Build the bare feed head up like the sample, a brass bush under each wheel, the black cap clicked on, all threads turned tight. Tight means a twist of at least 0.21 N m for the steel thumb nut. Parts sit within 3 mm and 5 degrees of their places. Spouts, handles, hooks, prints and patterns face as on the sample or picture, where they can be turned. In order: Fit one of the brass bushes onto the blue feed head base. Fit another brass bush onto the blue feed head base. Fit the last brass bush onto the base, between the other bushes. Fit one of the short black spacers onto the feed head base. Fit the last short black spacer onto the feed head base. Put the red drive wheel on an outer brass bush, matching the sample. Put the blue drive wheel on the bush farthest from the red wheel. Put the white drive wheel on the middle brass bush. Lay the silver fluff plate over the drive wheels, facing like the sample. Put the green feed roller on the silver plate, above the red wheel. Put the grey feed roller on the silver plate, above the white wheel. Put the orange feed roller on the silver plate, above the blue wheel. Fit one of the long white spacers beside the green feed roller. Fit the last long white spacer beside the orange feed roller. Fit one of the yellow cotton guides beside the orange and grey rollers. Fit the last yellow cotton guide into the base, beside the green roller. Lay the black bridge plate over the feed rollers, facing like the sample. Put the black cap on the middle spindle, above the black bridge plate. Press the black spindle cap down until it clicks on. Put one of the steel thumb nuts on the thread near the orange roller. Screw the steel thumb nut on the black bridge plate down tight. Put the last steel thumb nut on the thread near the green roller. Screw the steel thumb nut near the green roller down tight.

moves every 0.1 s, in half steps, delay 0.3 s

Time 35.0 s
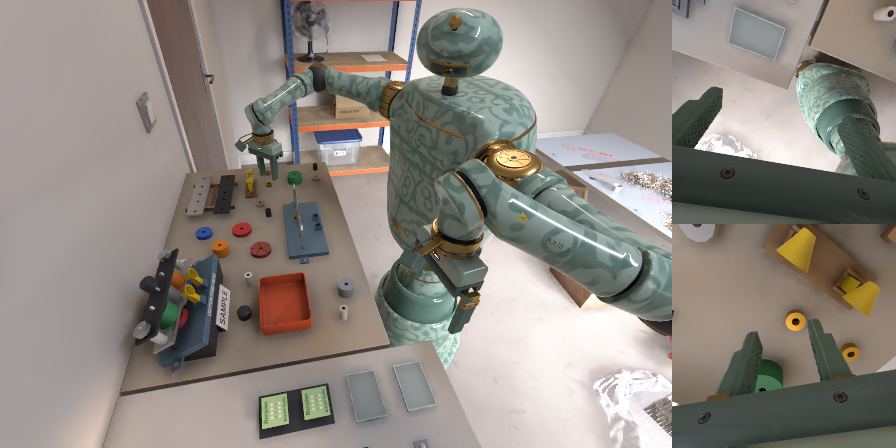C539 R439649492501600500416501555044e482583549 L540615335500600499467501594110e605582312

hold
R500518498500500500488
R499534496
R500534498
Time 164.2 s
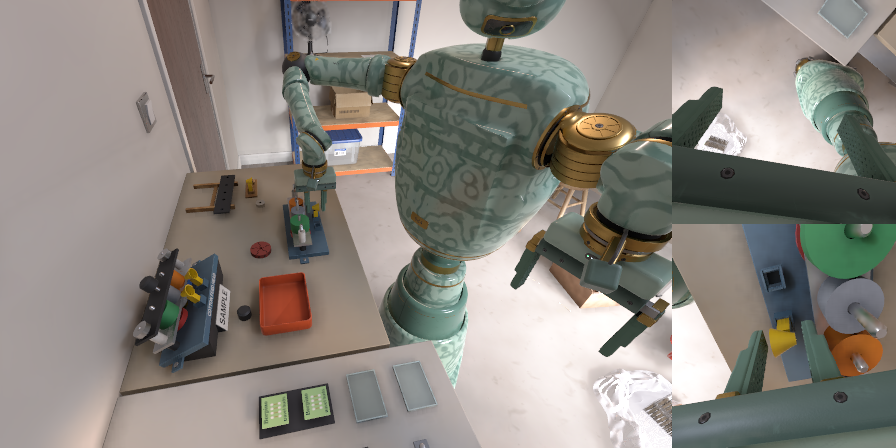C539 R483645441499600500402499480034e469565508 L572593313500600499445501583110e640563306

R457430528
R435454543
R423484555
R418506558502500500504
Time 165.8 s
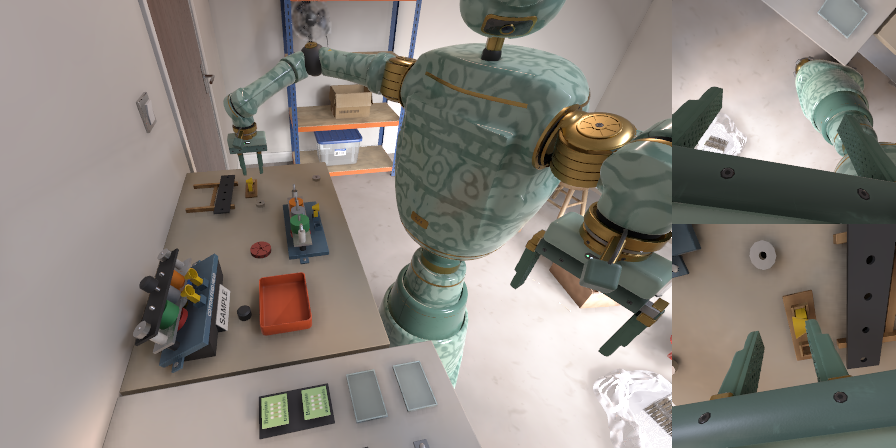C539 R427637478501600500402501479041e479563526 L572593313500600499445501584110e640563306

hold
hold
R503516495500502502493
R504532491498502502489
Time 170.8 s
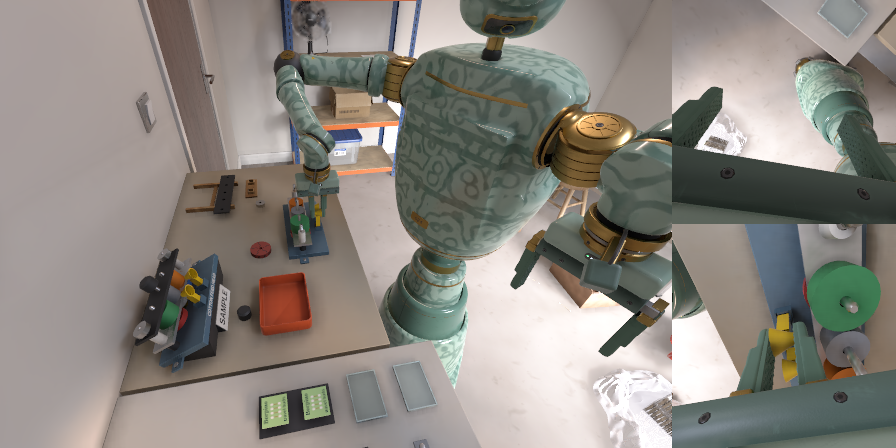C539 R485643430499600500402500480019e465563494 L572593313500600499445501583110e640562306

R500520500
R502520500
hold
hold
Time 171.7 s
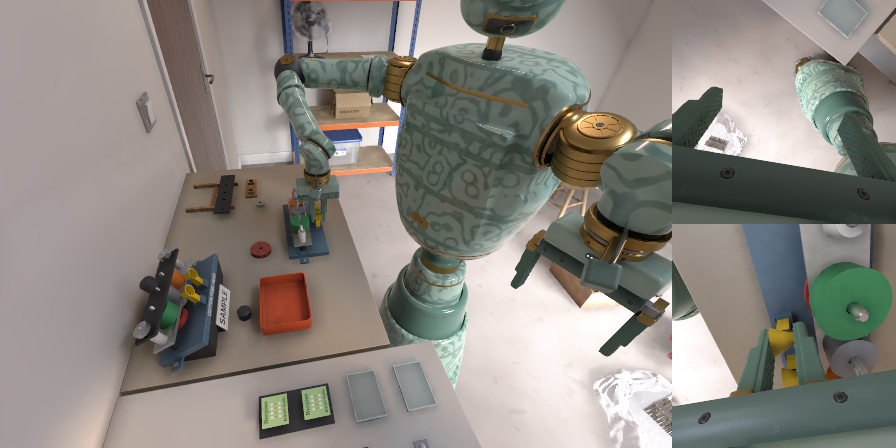C539 R485646430499600500402499480019e465564494 L573593313500600499445501583110e640563306

hold
R500494502
R500474500
R500448500500500500506
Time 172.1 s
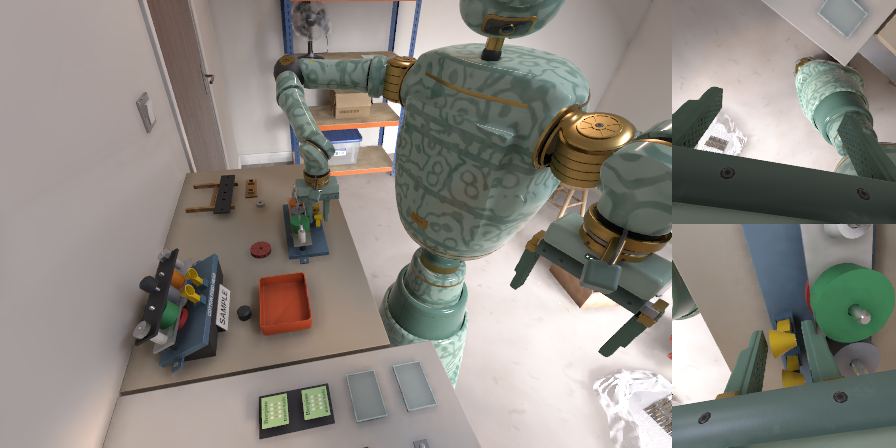C539 R485646430500600500402500480034e464565493 L572593313500600499445501583110e640563306

R500422500
R491408504500500500505
R463428521
R435462537500502500505
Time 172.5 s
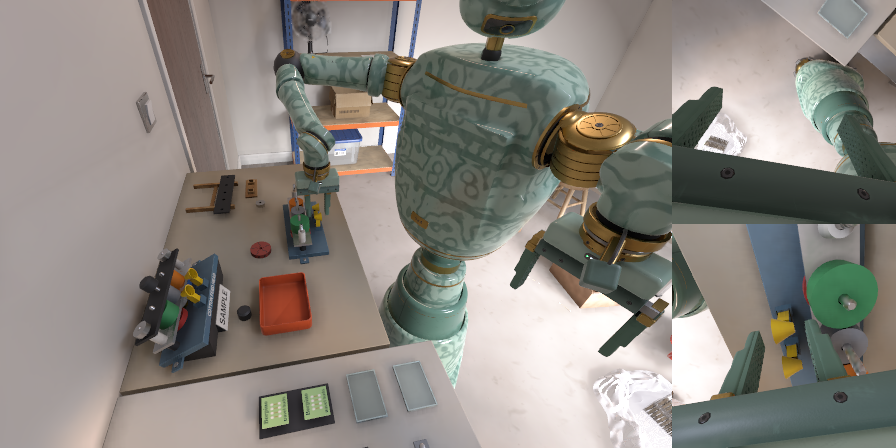C539 R485636430500600500402500480040e465559496 L572593313500600499445501583110e640563306

R414494549
R409512552502502498505
R407522554
R407524554502502500505
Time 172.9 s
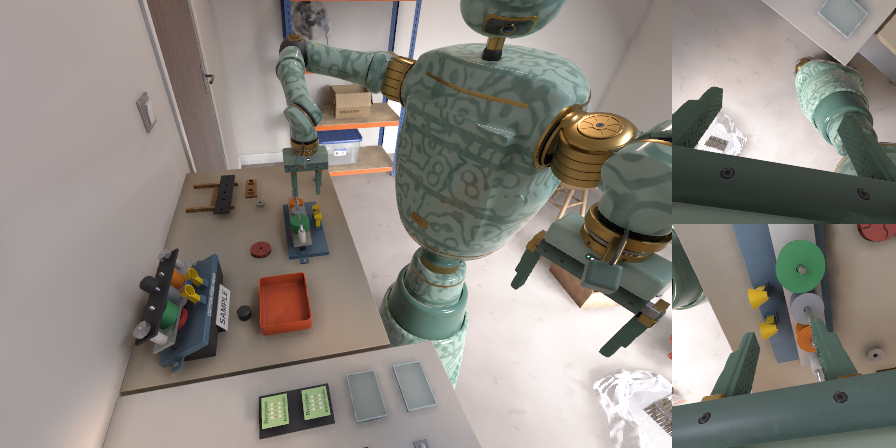C539 R473626436500600499402500480050e469555507 L572593313500600500445501584110e640562306

R407522554500502502500
R406522556500502502504
R404522555e506508511
R405522553
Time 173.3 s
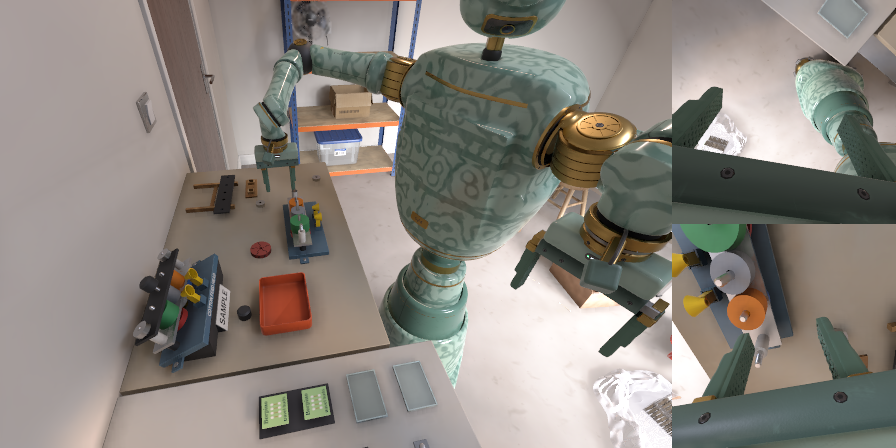C539 R453631447501600500402501482060e472559515 L572593313500600500445501583110e640562306

R405520551
R407522554502502502500
R407522554
R407524552
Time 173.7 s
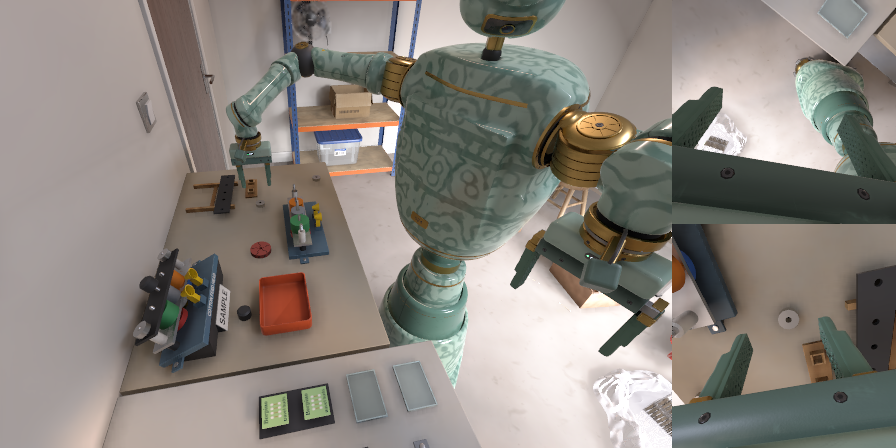C539 R433636459501600500402501482064e473562516 L572593313500600499445501583110e640562306

R410526548
R419532546
R444538531502502502500
R472542515
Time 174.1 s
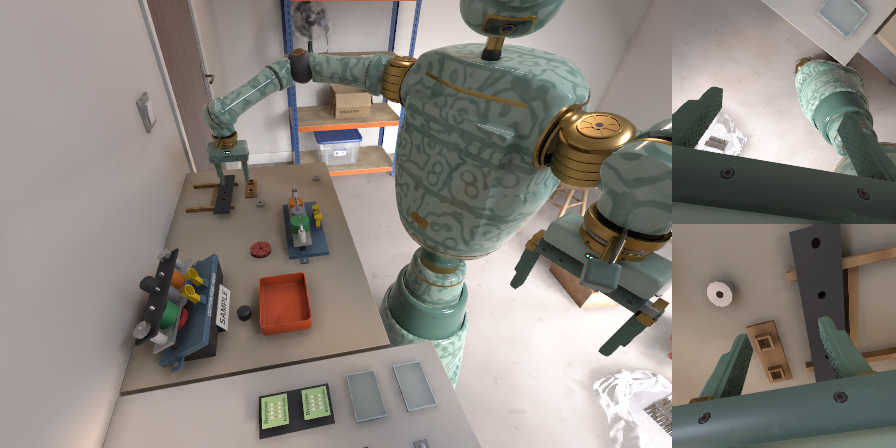C539 R413641470501600500401501483064e470566510 L572593313500600499445501583110e640562306

R491526504
hold
R500500500
hold
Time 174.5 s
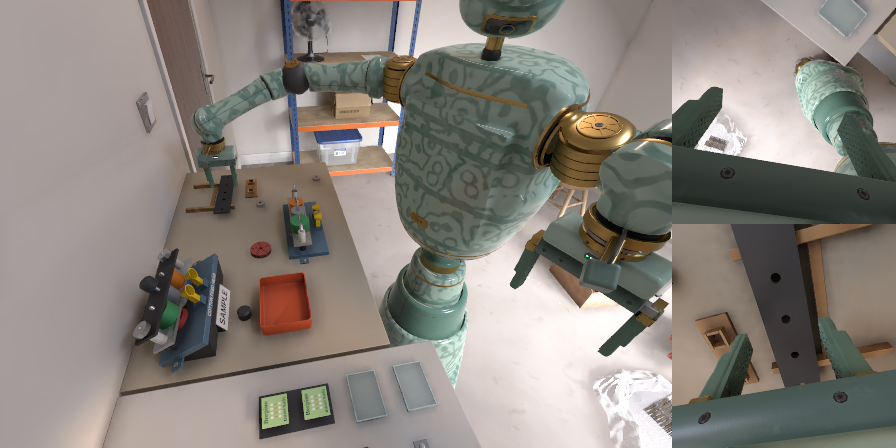C539 R405648474500600500401500484064e468571504 L572593313500600499445501583110e640562306

R500502500500500500496
R499512496
R499524494
R499528496e497510485
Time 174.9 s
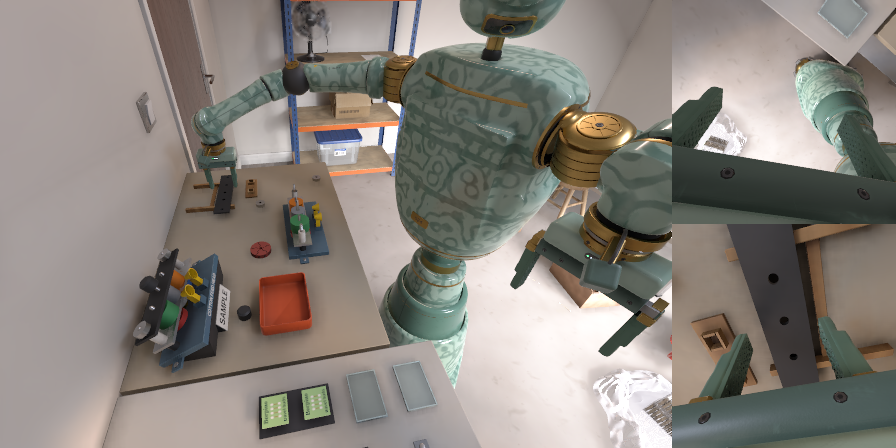C539 R405648474500600500401500484060e468571504 L572593313500600499445501583110e640562306

R498526498e499508487
R500520500e498508491
R502514500498498500497
R500504500498498500497
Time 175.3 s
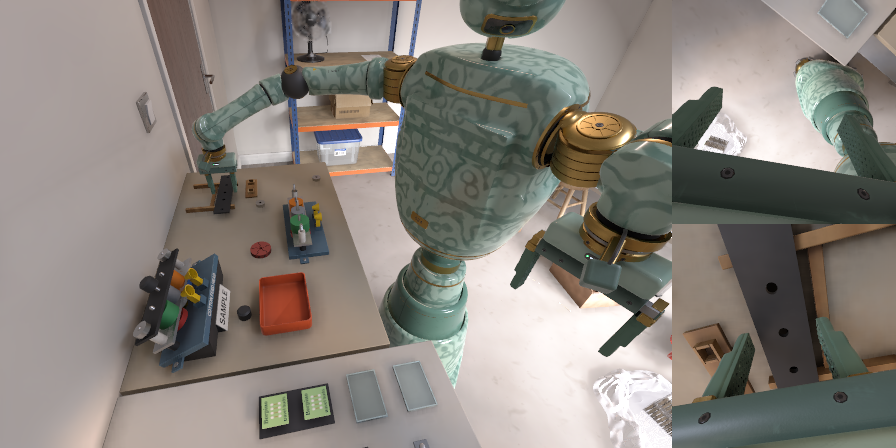C539 R405654473500600500401500484060e467573501 L572593313500600499445501583110e640563306

hold
hold
R500500500500502500484
hold
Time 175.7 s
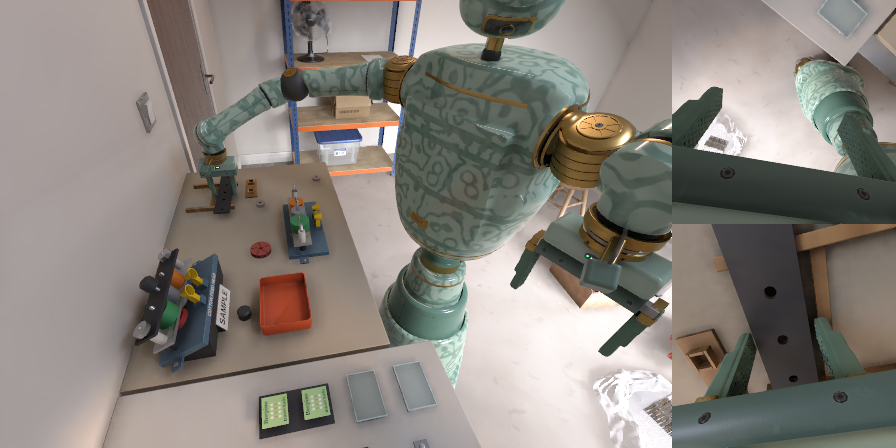C539 R405656473500600499401500483057e467574500 L572593313500600499445501583110e640563306

hold
hold
R502498500500498502500
R502490500500492502490
R504480499500486500500
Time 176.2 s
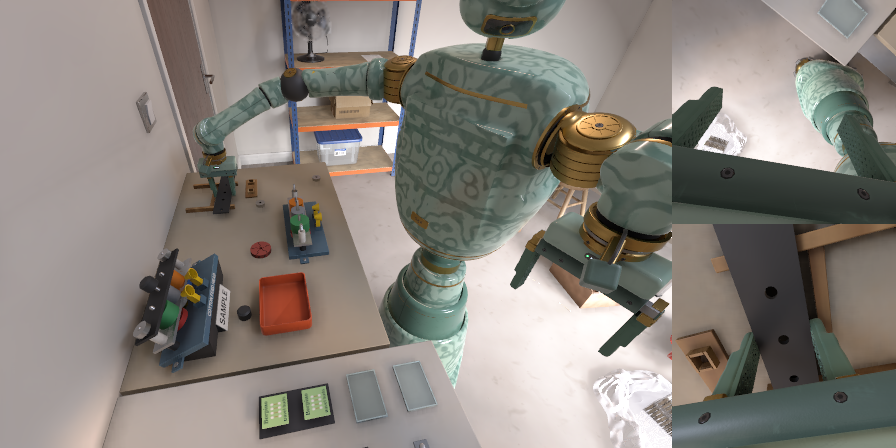C539 R405656473500600499401500484048e467574500 L572593313500600499445501583110e640563306

R510476492500476498500
R515478487500468498500
R519482486500464500500
R522482484500462500500
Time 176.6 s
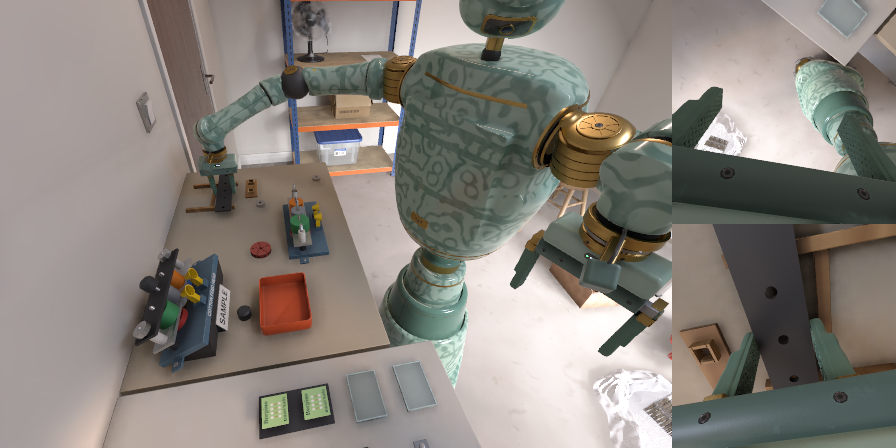C539 R406652472500600499404500474048e467573502 L572593313501600499445501583110e640563306

R522484484500462500500
R522486482500462498500
R522488482500462498500
R522488484498462498500
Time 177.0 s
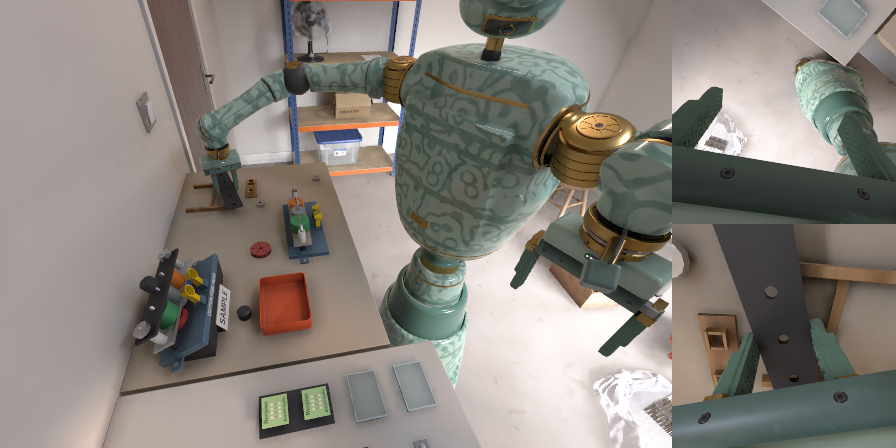C539 R410649469500600500415500448048e468571506 L572593313500600499445501583110e640563306

R522488484498464500500e504490511
R522488482500464500500e504488509
R522486482500462500500e504492509
R522488484500462498500e503496507
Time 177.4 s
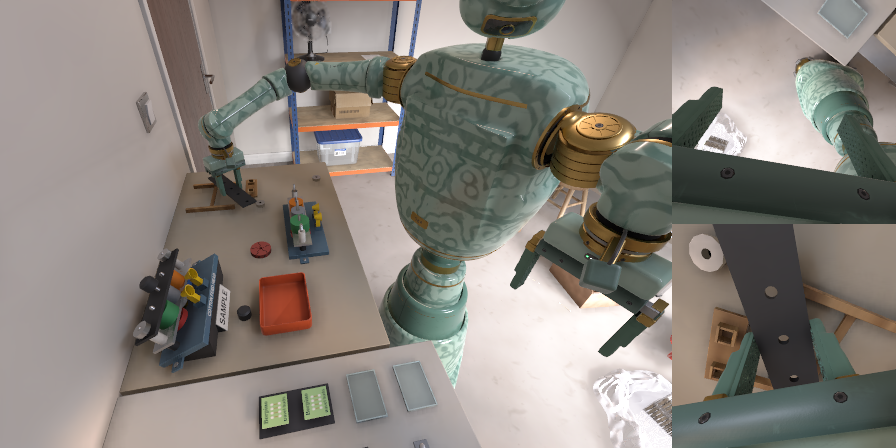C539 R415647465500600500433500426048e469569508 L572593313500600499445501584110e640563306

R522488482500464498500e500496502
R522490482500464498500
R522488482498462500500
R522488482498462500500
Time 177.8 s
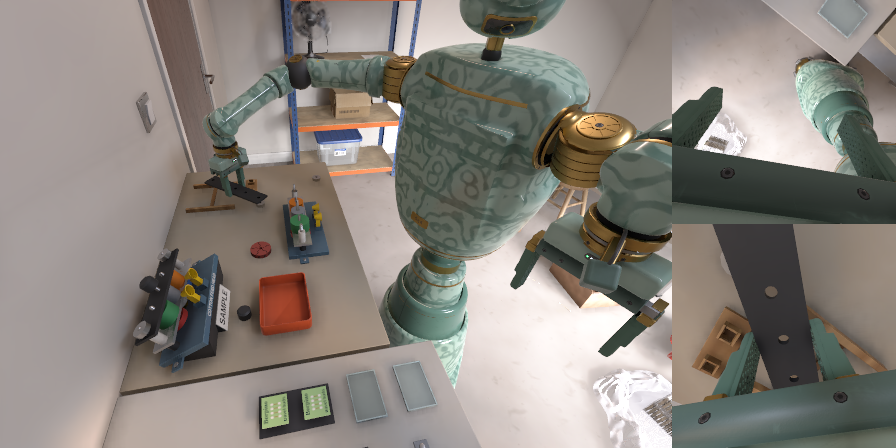C539 R419644462500600500456500410048e469568510 L572593313501600499445501583110e640563306

R522488484500462500500
R522490484500462498500
R522490482500462498500
R524488483500462500500
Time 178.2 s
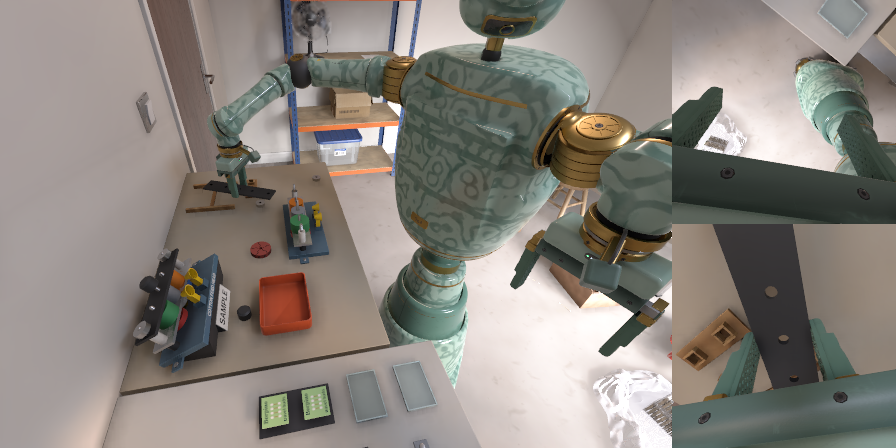C539 R424642458500600500483500401048e470568511 L572593313500600499445501583110e640563306

R522488484500464500500
R522488484498464500500
R522488482498462498500
R522488482500462498500
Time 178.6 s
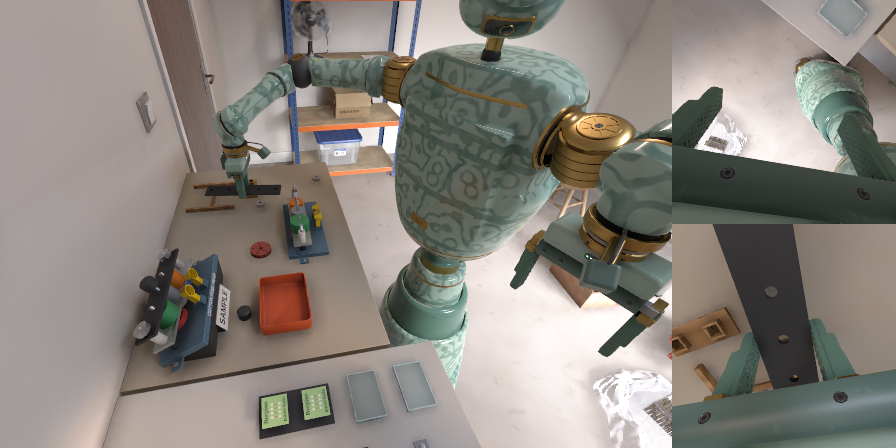C539 R429640454500600500511500401048e470567511 L572593313500600499445501583110e640563306

R523490480500462500500
R522490482500464500500e500492500
R524488485500464500500e498490498
R522488484500462500500
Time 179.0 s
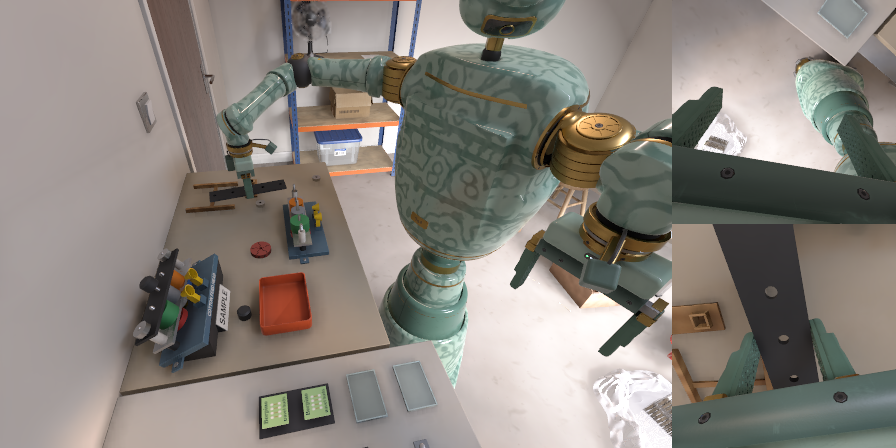C539 R433637450500600500539500408048e470567511 L572593313501600499445501583110e640563306

R522488482498462500500
R522488482498462498500
R522488482500462498500
R522488482500464500500
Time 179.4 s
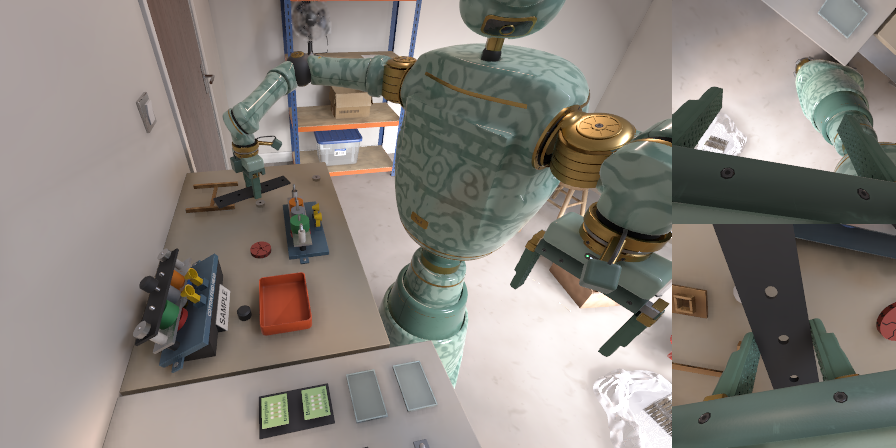C539 R438635447499600500563500422048e470566511 L572593313501600499445501583110e640563306

R522488482500464500500
R522488484500462500500
R522488484500462500500
R522490482500462500500
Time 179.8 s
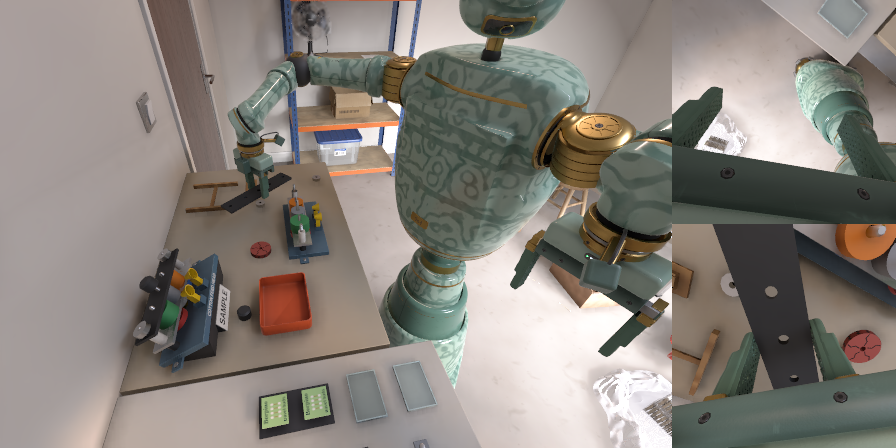C539 R443633443500600500582500443048e469566510 L572593313500600499445501583110e640563306

R522490482500462498500
R522488482500464498500
R522488482498464500500
R524488483498462500500
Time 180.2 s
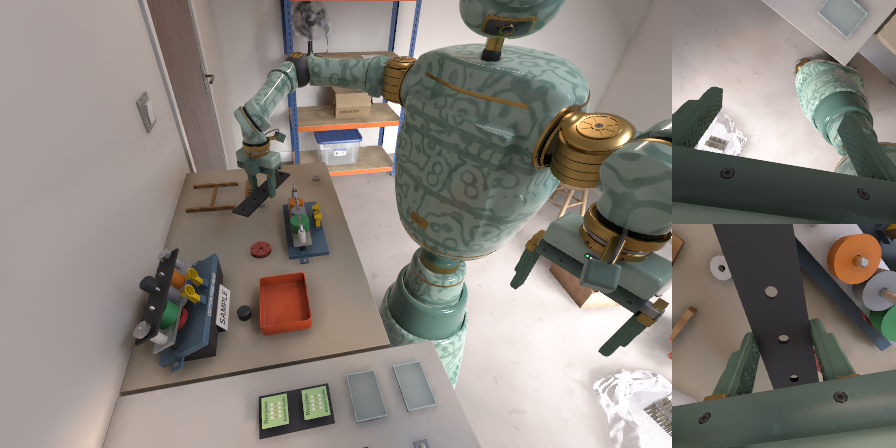C539 R448631439500600500595501469048e469566508 L572593313500600499445501583110e640563306

R524490483500462500500
R522492482500462500500e495492487
R522492482500464498500e495492487
R522492482500466498500
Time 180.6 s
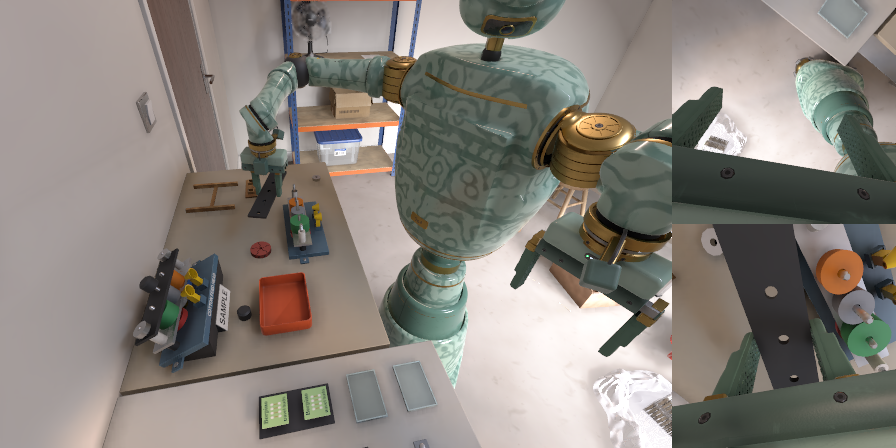C539 R453629436499600500600501496048e468566506 L572593313500600499445501583110e640563306

R527498481500478500500
R529502480
R519504486498498500500
R507506495
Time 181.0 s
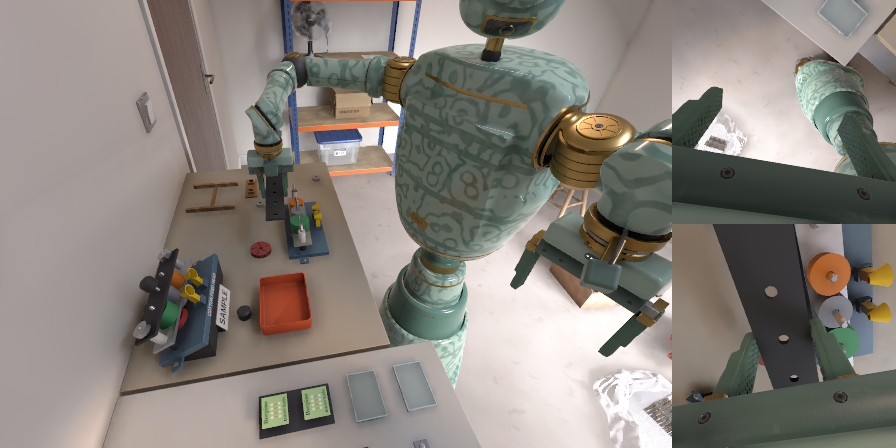C539 R458628432500600500598500520048e467565503 L572593313500600499445501583110e640563306

R500504500
R500502502
hold
hold
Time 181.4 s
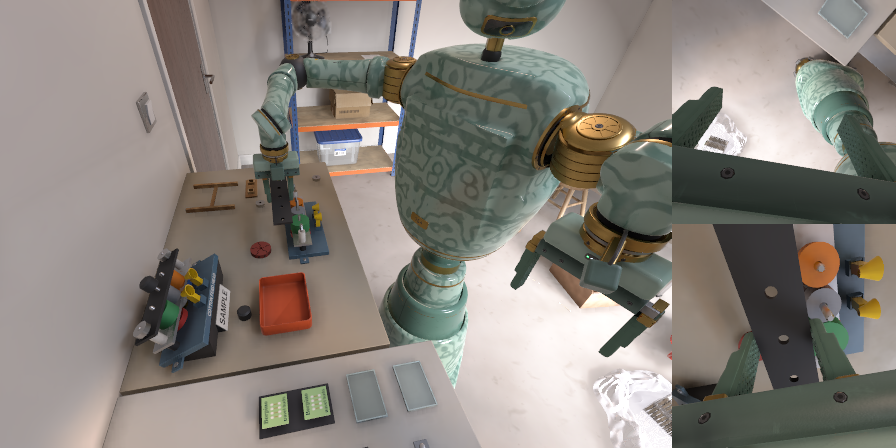C539 R460629430500600499598500521048e467566502 L572593313500600499445501583110e640563306

hold
R520500504
R541498509
R552498513
R550502513
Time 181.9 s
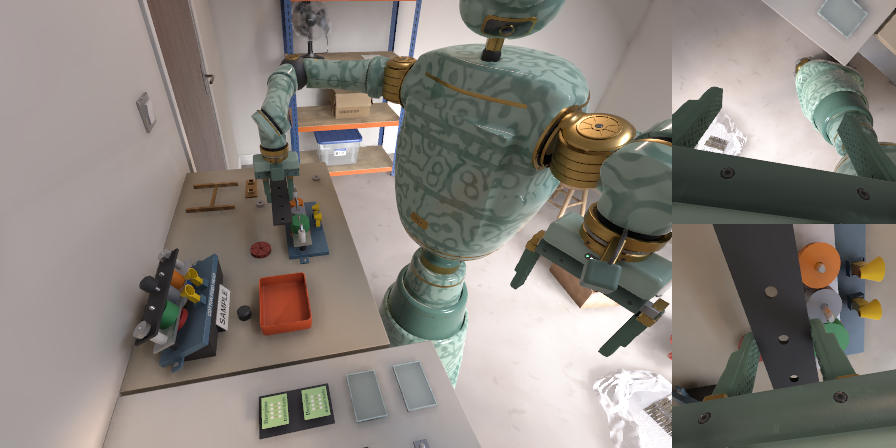C539 R461629430500600499598500520048e467566503 L572593313501600499445501583110e640563306

R533510509500500500500
R514514503
R502516500
R500516500
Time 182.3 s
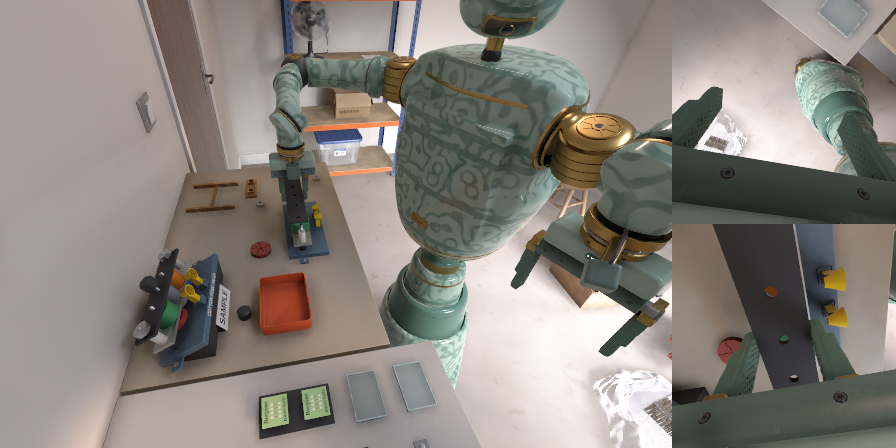C539 R471630432499600499598501520048e468567505 L572593313500600499445501583110e640563306

R502516500
R502516500
R500516500
R500516500
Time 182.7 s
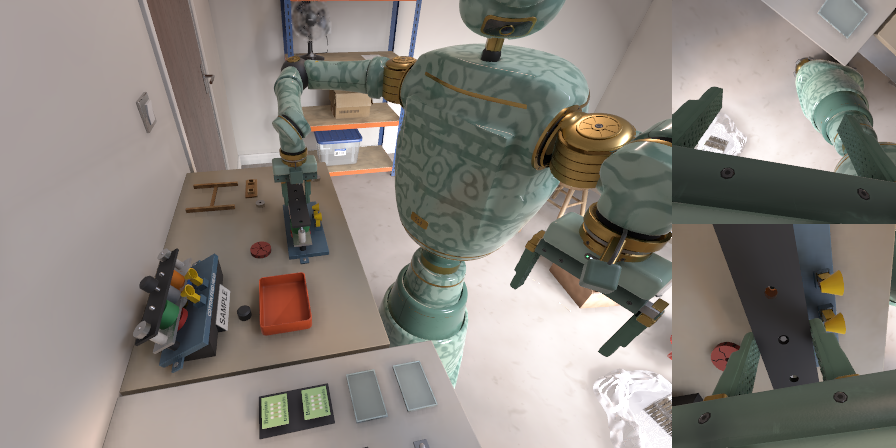C539 R471634432500600499598501520048e468569505 L572593313500600499445501583110e640563306

R502516502
R502516502
R500514502
R500514500
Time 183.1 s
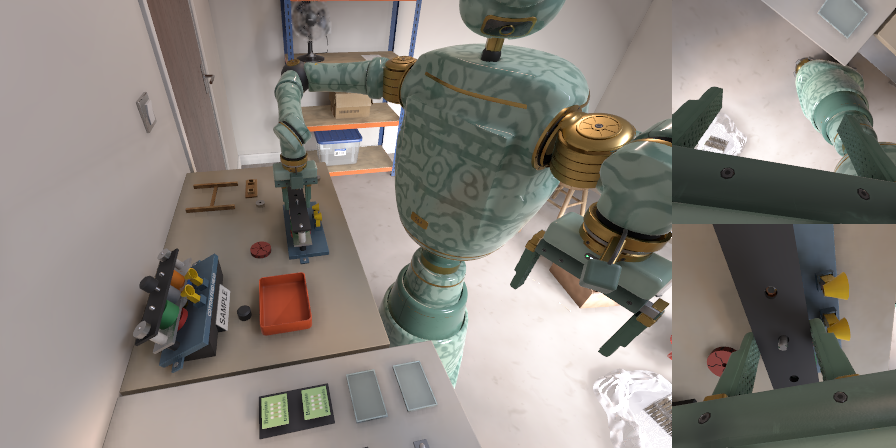C539 R471638432500600499598501520048e468571504 L572593313500600499445501583110e640563306

hold
hold
hold
R502504502500500500510
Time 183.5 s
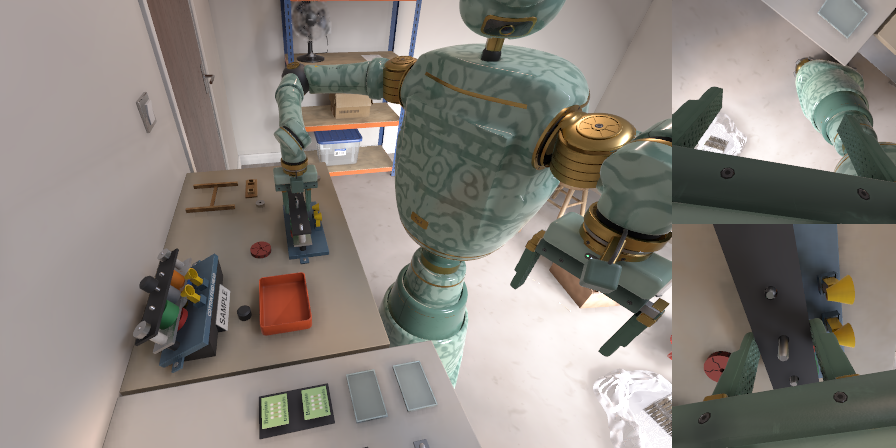C539 R471640432499600499598501520048e468572504 L572593313500600499445501583110e640563306

R502504502500500500508
hold
R500500500
R500494500
R500474500
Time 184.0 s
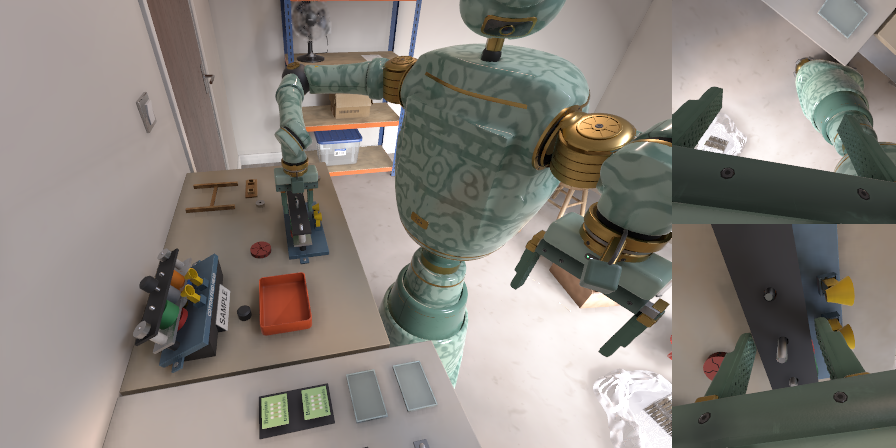C539 R471641433499600499598501520056e468572505 L572593313500600500445501583110e640563306

R500450498500502500500
R500436492498512500500
R496434481494522499500
R488450461490532498500
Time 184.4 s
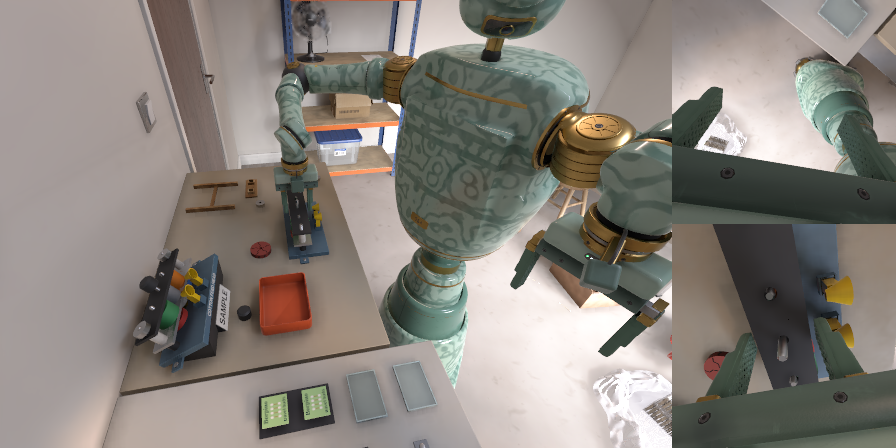C539 R471637433499600499598501520056e468570505 L572593313500600499445501583110e640563306

R484474443490536500500
R480496432489538502500e486492450
R478510430489538502500
R478518432489538502500
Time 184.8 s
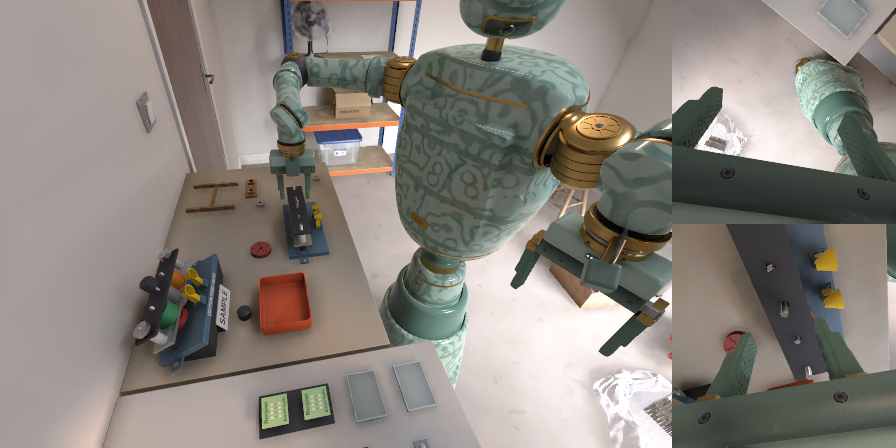C539 R469625427500600494600501502056e466565501 L572593313500600499445501583110e640563306

R478524432489536504497
R478524432489536506500
R478524432489538506500
R477524434489538506500
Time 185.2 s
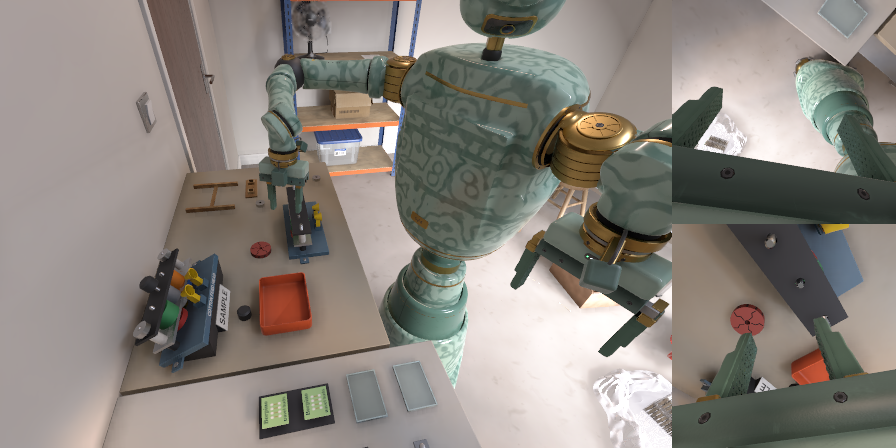C539 R465627412496599487597500474055e464566489 L572593313501600499445501584110e640563306

R477524434488538508500
R475522433488536510500
R475522433490536510500
R475522433492538509500
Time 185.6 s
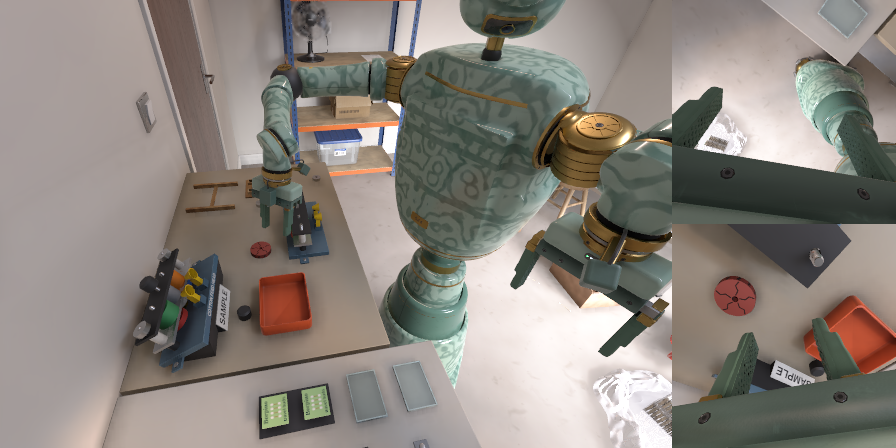C539 R460632397489598482586500448053e463569477 L572593313501600499445501583110e640563306

R477524434492538510500
R477524436492538510500
R477522438492536510500
R475522437493536513500
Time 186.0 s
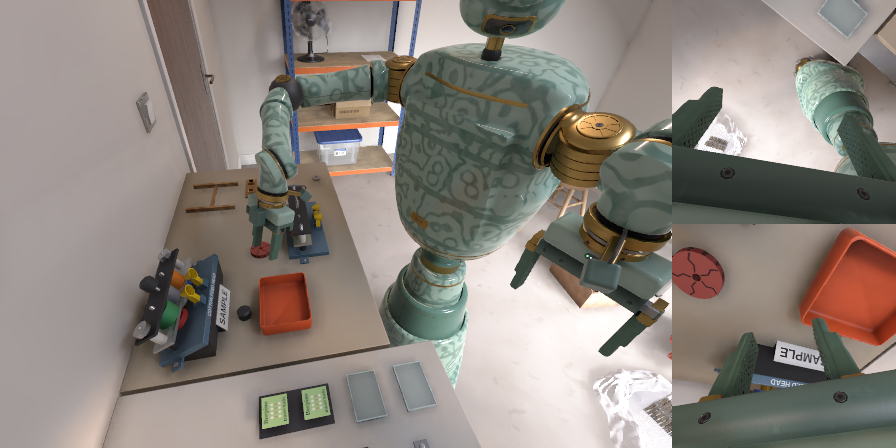C539 R455637382478596480568501427053e465573463 L572593313501600499445501583110e640563306

R475522435493538513500
R477522436495538513500
R478520440496534511500
R481516453496528509500
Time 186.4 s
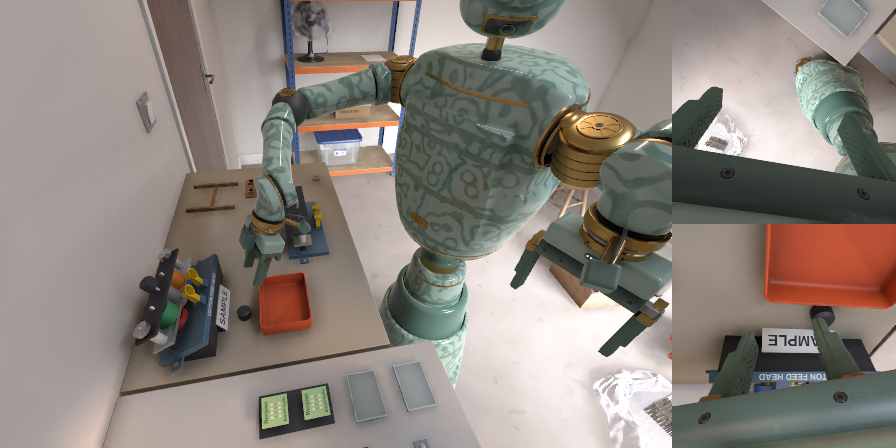C539 R450642369466593483545501411053e471577446 L572593313501600499445501583110e640563306

R486512468498520508500
R493506486499510506500
R498502498
hold
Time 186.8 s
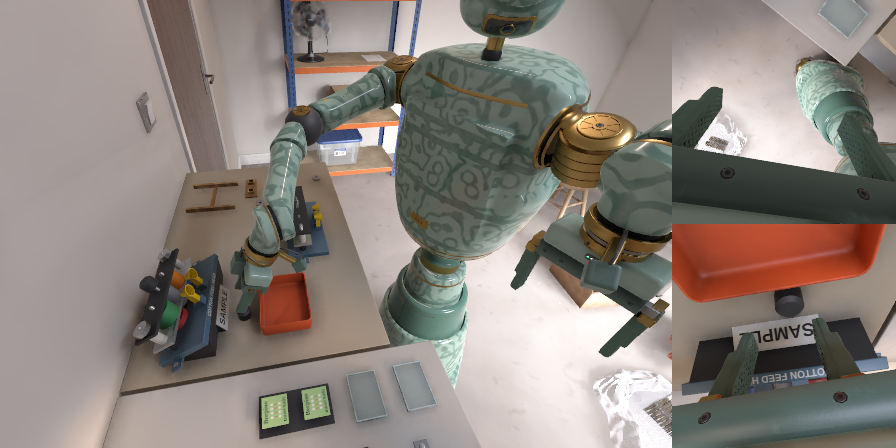C539 R446646357457590490523500403053e482580431 L572593313501600499445501583110e640563306

hold
hold
hold
R505514503500500500491
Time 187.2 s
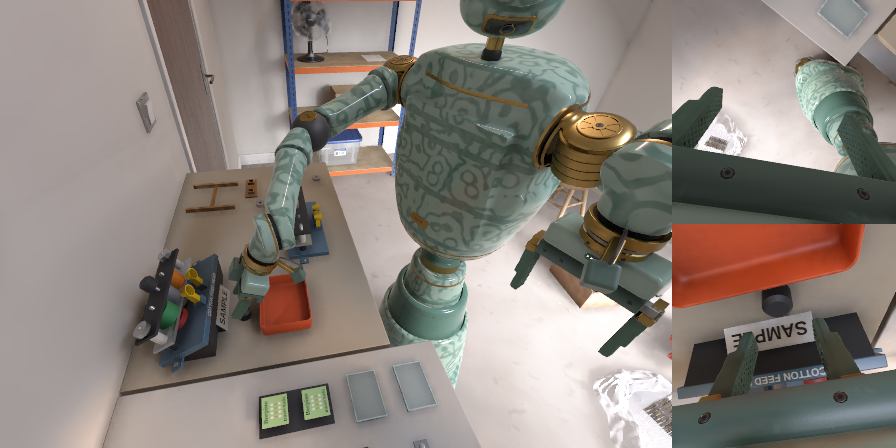C539 R445647356455589491520500402053e482581430 L572593313500600499445501583110e640563306

R511528504500500500487
R512536503
R506534501
R502528500
R500516500
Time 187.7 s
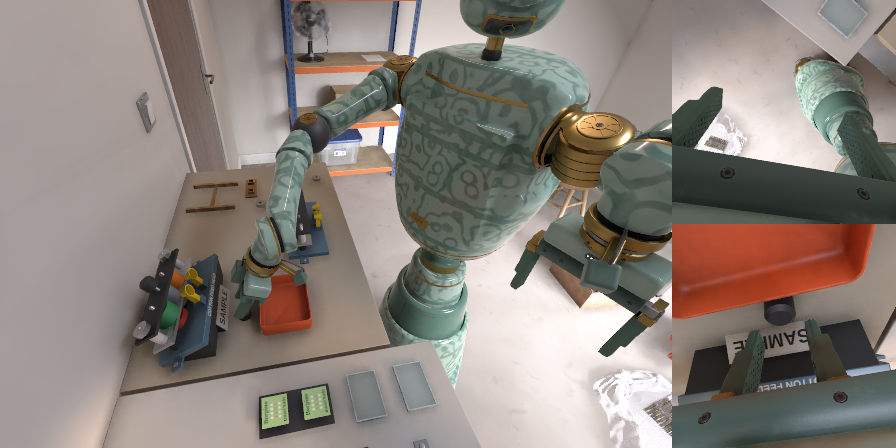C539 R446651356455589491520500402040e483583430 L572593313500600499445501583110e640563306

R500508502
Re498494500
hold
R502498500500500502483
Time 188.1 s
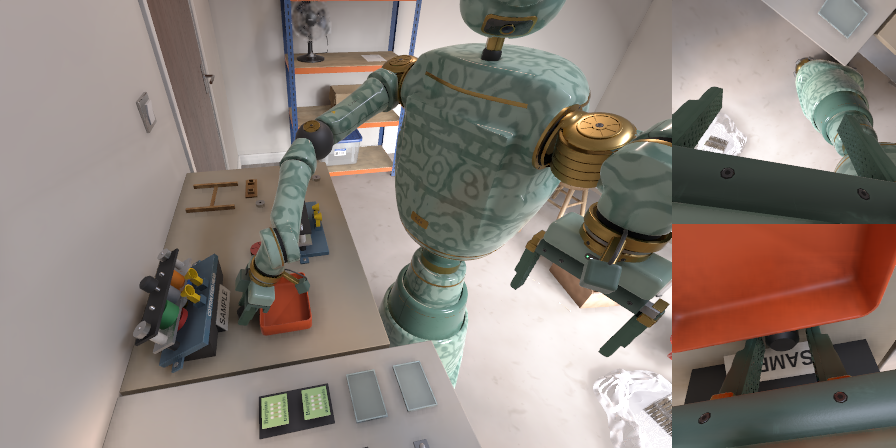C539 R447656356455589491520500402040e485586429 L572593313500600499445501583110e640563306

hold
hold
hold
R500494502
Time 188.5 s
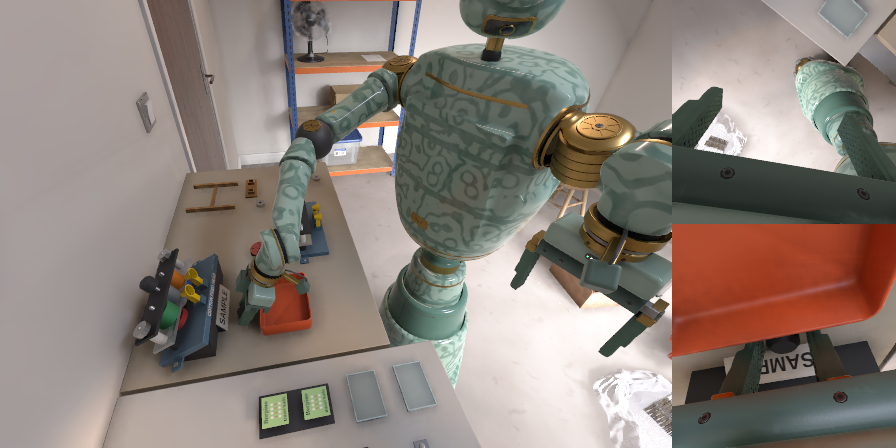C539 R447656356455589491520500402029e484585429 L572593313500600499445501583110e640563306

R500474502500506500492
R501450506498514500500
R505426524498524500500
R511414543500534500500
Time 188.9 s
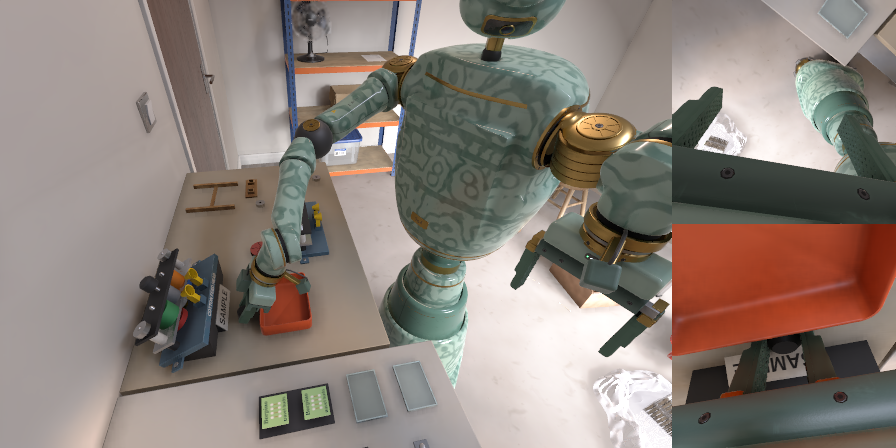C539 R447654357455589492518500402029e484584430 L572593313500600500445501583110e640563306

R520422568502538498500e463442541
R526440589502540498500e458444552
R529460602500540498500e460450561
R532474609502540498500
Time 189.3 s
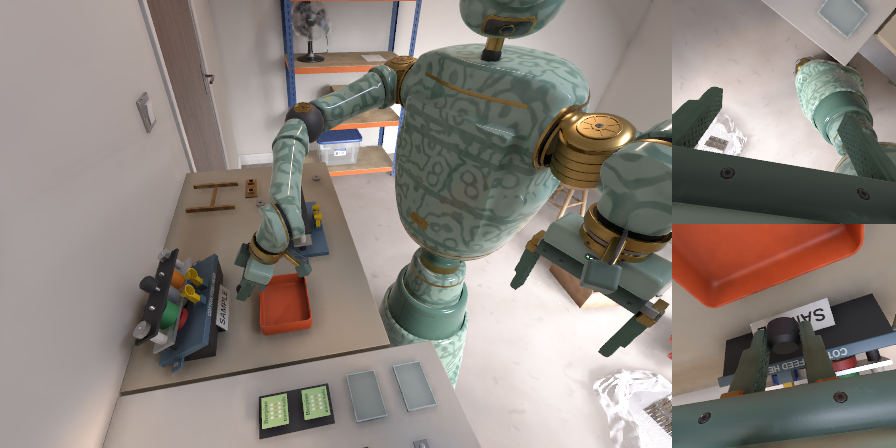C539 R449638365454589500497499400029e477574436 L572593313500600500445501584110e640563306

R534478610502540498500
R536480610502540498500
R536478610502540498500
R536480610502540498500
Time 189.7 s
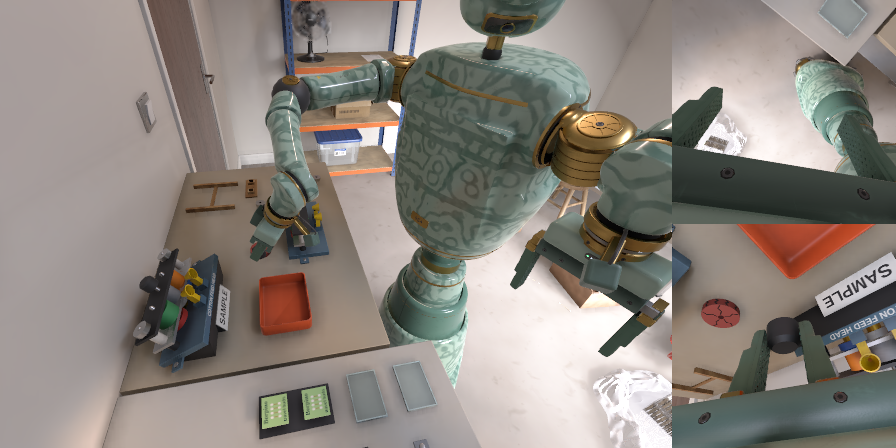C539 R456631387456589513469498405029e469564449 L572593313501600500445501584110e640562306

R536480610500540498500
R536480608500540498500
R535482606502540498500
R532486597502536498500
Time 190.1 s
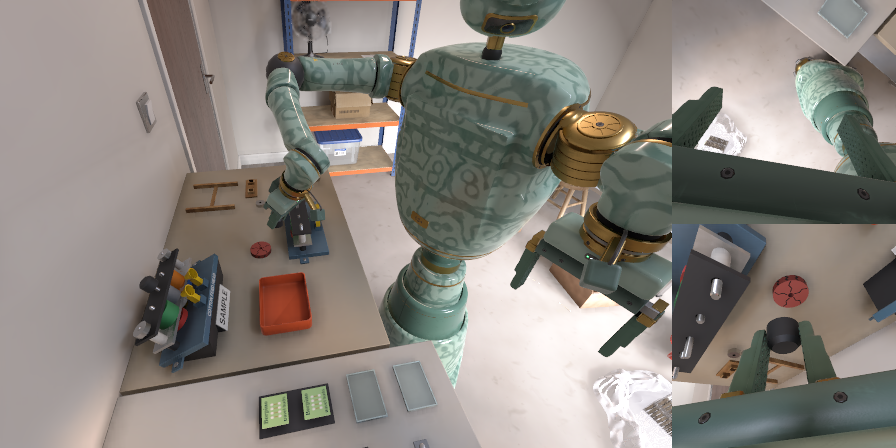C539 R463627410462589524444498417029e465554463 L572593313500600500445501584110e640562306

R526496577502522498500
R517506553
R509510526
R504508509500502500500
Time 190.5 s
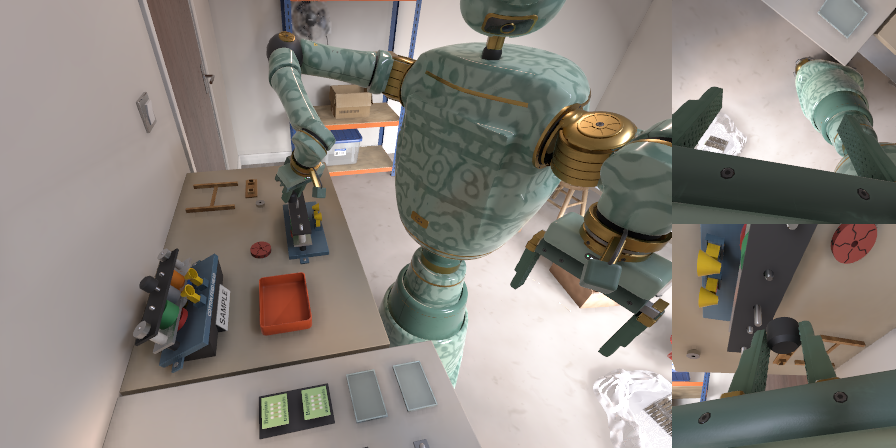C539 R469624430469589533426499433029e465547475 L572593313500600500445501583110e640562306

R502506502
R500504500
hold
hold
